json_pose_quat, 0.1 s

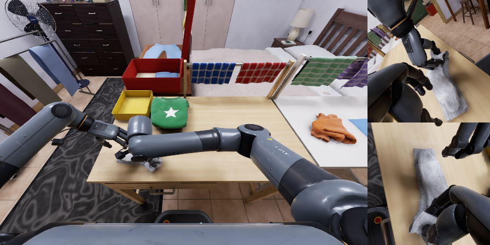R 343 138 813, -41 -34 -84, 66 53 -54, 2, tips 16 39 122, 24 58 124, 6 57 124, -13 52 121. L 409 295 855, 0 -6 -100, -1 100 -6, 56, tips 17 -10 124, 27 -82 124, 6 -83 125, -16 -83 121. Base. Head 0 50. Camera 127 0 1349, 64 0 -77, 0 -100 0
{"right": {"position": [0.343, 0.138, 0.813], "rotation": [0.117, -0.416, -0.865, 0.254], "gripper": 0.002, "thumb": [0.016, 0.039, 0.122], "index": [0.024, 0.058, 0.124], "middle": [0.006, 0.057, 0.124], "ring": [-0.013, 0.052, 0.121]}, "left": {"position": [0.409, 0.295, 0.855], "rotation": [0.001, -0.006, 1.000, -0.029], "gripper": 0.056, "thumb": [0.017, -0.010, 0.124], "index": [0.027, -0.082, 0.124], "middle": [0.006, -0.083, 0.125], "ring": [-0.016, -0.083, 0.121]}, "base": [0.000, 0.000, 0.000], "head": [-0.001, 0.872]}

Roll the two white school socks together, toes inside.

{"right": {"position": [0.347, 0.142, 0.815], "rotation": [0.122, -0.412, -0.865, 0.260], "gripper": 0.000, "thumb": [0.019, 0.058, 0.115], "index": [0.023, 0.044, 0.119], "middle": [0.006, 0.051, 0.122], "ring": [-0.013, 0.051, 0.120]}, "left": {"thumb": [0.017, -0.011, 0.124]}}
